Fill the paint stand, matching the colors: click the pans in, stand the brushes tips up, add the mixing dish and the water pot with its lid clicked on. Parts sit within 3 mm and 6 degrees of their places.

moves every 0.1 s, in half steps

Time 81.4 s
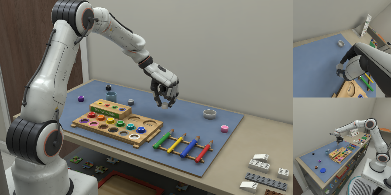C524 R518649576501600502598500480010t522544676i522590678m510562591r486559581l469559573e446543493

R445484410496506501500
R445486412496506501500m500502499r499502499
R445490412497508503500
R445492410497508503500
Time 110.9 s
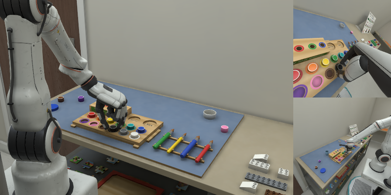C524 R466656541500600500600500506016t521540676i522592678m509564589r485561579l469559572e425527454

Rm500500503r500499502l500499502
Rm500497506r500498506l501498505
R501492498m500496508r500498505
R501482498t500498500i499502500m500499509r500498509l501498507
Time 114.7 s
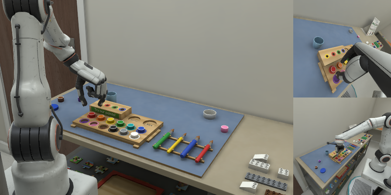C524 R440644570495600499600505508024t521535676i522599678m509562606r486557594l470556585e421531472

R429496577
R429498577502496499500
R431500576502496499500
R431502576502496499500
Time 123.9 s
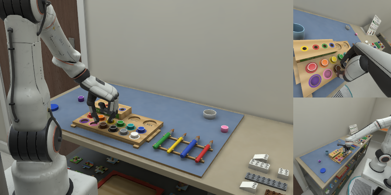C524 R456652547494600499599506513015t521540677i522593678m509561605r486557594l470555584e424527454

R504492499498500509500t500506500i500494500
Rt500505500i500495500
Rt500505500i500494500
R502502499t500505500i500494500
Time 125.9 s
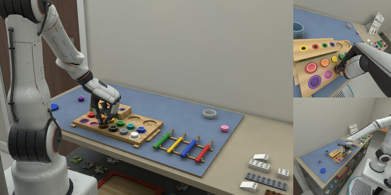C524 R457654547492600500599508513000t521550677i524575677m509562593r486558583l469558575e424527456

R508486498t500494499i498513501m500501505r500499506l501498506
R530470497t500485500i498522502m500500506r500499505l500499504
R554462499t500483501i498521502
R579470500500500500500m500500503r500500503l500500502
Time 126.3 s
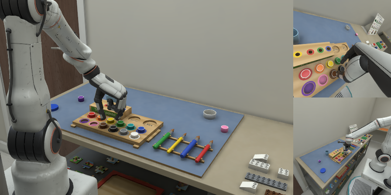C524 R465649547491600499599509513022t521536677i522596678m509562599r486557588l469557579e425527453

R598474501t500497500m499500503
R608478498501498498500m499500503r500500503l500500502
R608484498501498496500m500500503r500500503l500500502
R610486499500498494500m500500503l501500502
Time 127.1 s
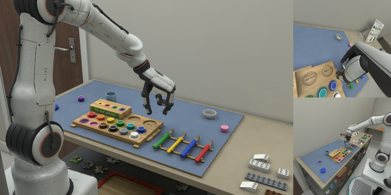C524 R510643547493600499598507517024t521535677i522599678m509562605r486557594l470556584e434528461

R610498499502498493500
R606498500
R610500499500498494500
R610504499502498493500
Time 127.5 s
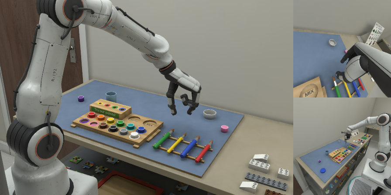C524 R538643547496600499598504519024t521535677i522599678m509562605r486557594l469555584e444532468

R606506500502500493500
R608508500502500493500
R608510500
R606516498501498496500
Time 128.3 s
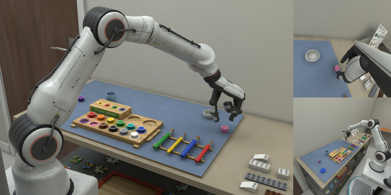C524 R579651547499600499598501520024t521535677i522599678m509562605r486557594l469555584e470547479

R515518500
R502510501
R498504501
R498502501
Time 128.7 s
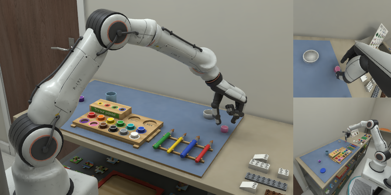C524 R580653547500600499598500520024t521535677i522599678m509562605r486557594l469555584e471549480

hold
hold
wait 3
R496496499
hold
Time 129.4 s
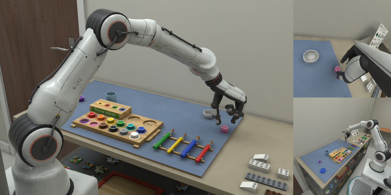C524 R580653547500600500598500520024t521535677i522599678m509562605r486557594l469555584e471549480

hold
hold
R497504497
R497512497502500499500
R497520497
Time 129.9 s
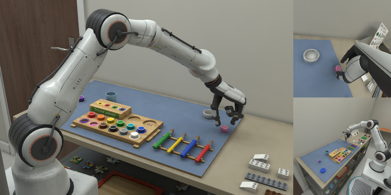C524 R579655547500600500598500520024t521535677i522599678m509562605r486557594l469555584e471549480

R499522496
R499520496
R498516499t500503500i500497500
R498510499t500505500i500494500
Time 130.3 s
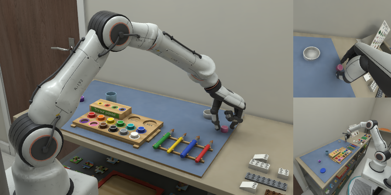C524 R579660547500600500598500520022t521536677i522597678m509562605r486557594l469555584e473550481

hold
Rt500504500i500494500
R498498499t500504500i500494500
Rt500504500i500494500
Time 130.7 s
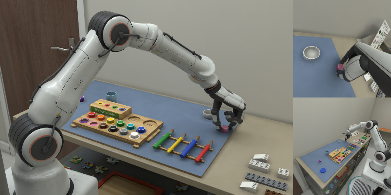C524 R579660547500600500598500520013t521542677i522590679m509562605r486557594l469555584e473550481

Rt500504500i500497500
Rt500503499i500494498m500500499r500500499l501500500
Rt501508498i502489497m500500496r500500496l501501497
Rt501513496i502485495m500499495l501501496
R498492499i502487496m500500495r500500496
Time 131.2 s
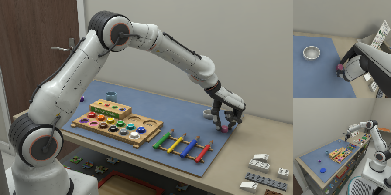C524 R579660547500600500598500520011t521542677i522588678m509562602r486557591l470556581e473550481

R491484498t501515496i502487496m500500495r500500496l501501497
R477476500m500500496r500500496l501501497
R461470501m500500496r500501496l501501497
R434466502m500500496r500501496l500501497
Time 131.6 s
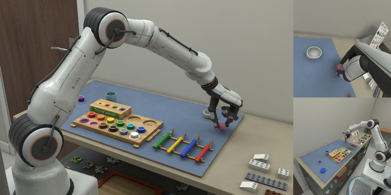C524 R575656547501600501598499520011t521542676i522587678m509562597r486557586l470557577e469547479

R411466503m500500496r500501496l500501497
R401470504m500500496r499501496l500501497
R397476505m500500496r499501497l500501497
R397482505
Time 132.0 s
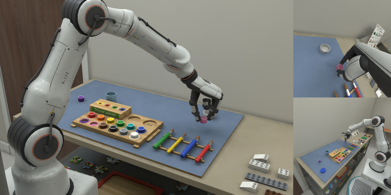C524 R555650548501600501598498520011t521542676i522588678m510562591r486559581l469559573e455537474

R395484503t502515496m500502498r500502498
R397484503
R395486503
R397490503
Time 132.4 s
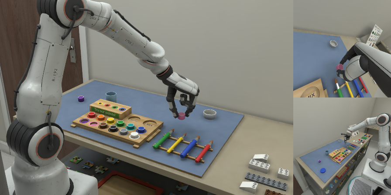C524 R532647549502600501598498520012t521543676i522588678m510564589r486560580l469559572e443531468

R397492505
R397492505
R397492503
R395494503
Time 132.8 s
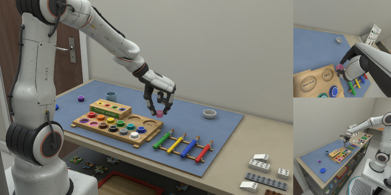C524 R510645550502600501598498520012t521543676i522588678m510564589r486560580l469559572e433528462

R395496503
R395498505
R397500505
R397502505
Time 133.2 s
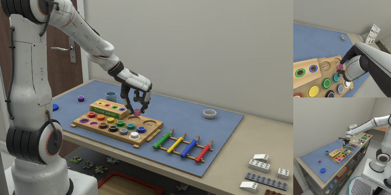C524 R487644552502600501598498519012t521543676i522588678m510564589r486560580l469559572e427527456

R397502503
R395504503
R397508505
R397514505
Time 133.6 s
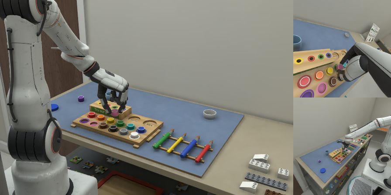C524 R465645553502600501598498520012t521543676i522588678m510564589r486560580l469559572e424527454

R401518504
R420520503
R442522502
R467522501t503514496r499501499
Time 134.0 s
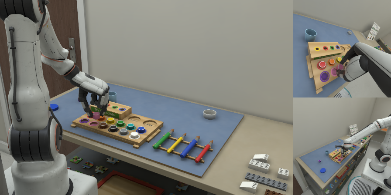C524 R447650554502600501598498520012t521543676i522588678m510564589r486560580l469559572e422527457

R484518501
R494510500
R500504500499500502500
R502502499
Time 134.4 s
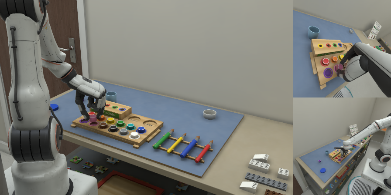C524 R445653554500600501598500520012t522543676i522588678m510564589r485561579l469559572e422527459

hold
R499498498
hold
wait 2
R504500499
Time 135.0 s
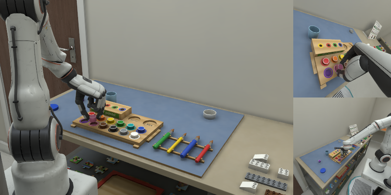C524 R444653554500600500598500520012t522543676i522588678m510564589r485561579l469559572e422527459

hold
R503500497
hold
hold
hold
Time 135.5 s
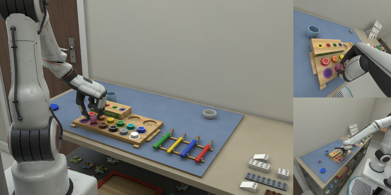C524 R445653554500600500598500520012t522543676i522588678m510564589r485561579l469559572e422527459

R499502498
R499506498
R499508498
R499508498
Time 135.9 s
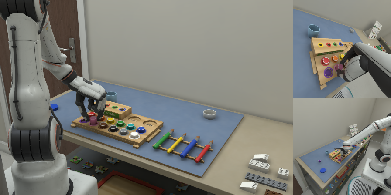C524 R445654554500600500598500520012t522543676i522588678m510564589r485561579l469559572e422528460

R501506498
R501504498
R501502498
R501502498t501511498i501490498
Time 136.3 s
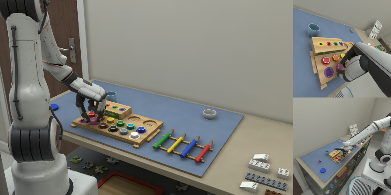C524 R445655554500600500598500520012t522543676i522588678m510564589r485561579l469559572e422528461

R501504498t500504499i500497499
Rt500499500i500500499
Rt500498500i500501500
Rt500498500i500501500
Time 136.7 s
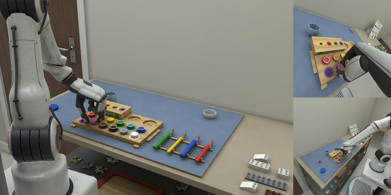C524 R445656553500600500598500520015t522541676i522590678m510564589r485561579l469559572e422528461

Rt500498500i500502500
Rt500497500i500502500
Rt500498500i500503500m500499502r500499501l500499501
Rt500499500i500503500m500497505r500498506l501498505
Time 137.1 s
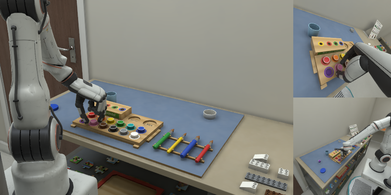C524 R445656553500600500598500520019t522538676i522592678m510564590r485560580l469559572e422528461

R499490498m500499504r501498505l500498504
R502482499t500499500i500503500m499499510r501498509l500498508
R504480499501500502500i499502500l500500505
R506484500500500506500t499502500i499497500m499500510r500499508l501499507
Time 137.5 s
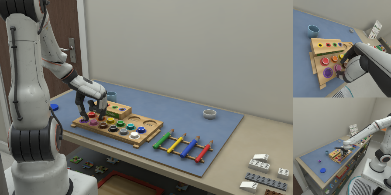C524 R445653553499600501598501520020t522538676i522597678m509561601r487557590l469557581e422527459

R508488500497500511500t500504500i500495500
R508492500498500513500t500504500i500494500
R504492501498500509500t500504500i500494500
R502494499t500503500i500494500
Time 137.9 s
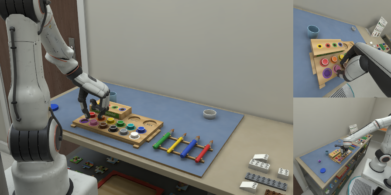C524 R446651554491600499598509520012t522543676i522589678m509562605r486557594l469556585e423527457

R499498498t500503501i501494500
R499502498t500503501i501494500
R501504498t500504500i501494500
R501504498t500506500i500494500
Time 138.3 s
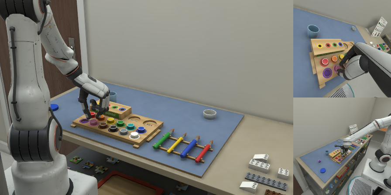C524 R446652554492600499598508520004t522547677i523582679m508562605r486557594l469556585e423527458

R501504498t500506500
R500506500t500506500
R500510500t500503499i501497499
R501514498t499502500i500500499
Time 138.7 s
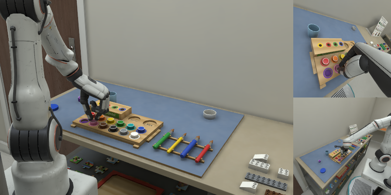C524 R446654554492600499598508520000t522553677i523578678m508562605r486557594l469556585e423527459

R501518498i500501500
R501522496
R501528496t500501499
R501532496t500502499i499503501
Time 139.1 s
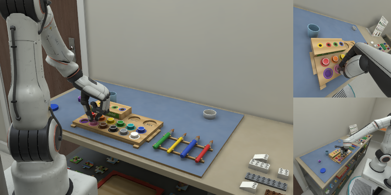C524 R446654554492600500598508520000t521552677i523576677m508562606r486557594l469556585e423527460

Ri499504501
Ri499505502
Rt500503500
Rt501505499i500501500m500500499r499500499l501500499
R497528497t501508498i500499499m500500498r499500498l501500498
R498506499t501501499i500504500
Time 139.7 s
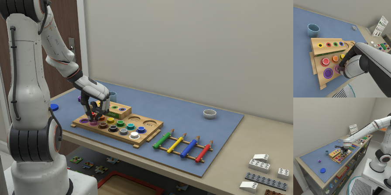C524 R446654554491600499598509520000t521553677i523577677m508562604r486557593l470556583e423527460

R495484506t501490500i499513501m501500500r500501500l500500501
R490466524t500482500i498519501m500500501r500500501
R483458542t500483501i498517501
R474468568499500498500t500491500m500500501
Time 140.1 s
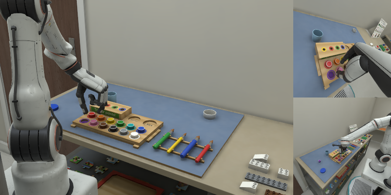C524 R443648561492600499598508519021t521537677i522596678m509562605r486557594l469556585e423528461

R466476589501500498500
R461484597501500496500t500499500
R461490597
R462496599503498497500
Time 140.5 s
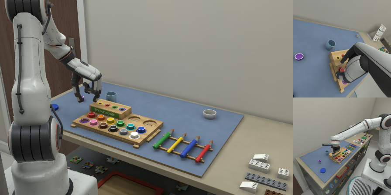C524 R434645583495600498598505519024t521535677i521598678m509562606r486557594l469556585e419533478

R463500596503498495500
R461504597
R462508599503500497500
R463514596503500497500
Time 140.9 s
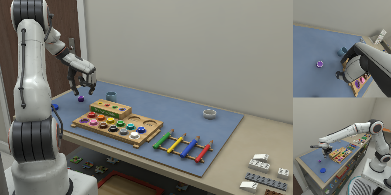C524 R426646605499600498598502519024t521535677i521598678m509562606r486557594l469556585e414543497

R464518592503500497500
R472520575
R480522552504498499500
R489518532
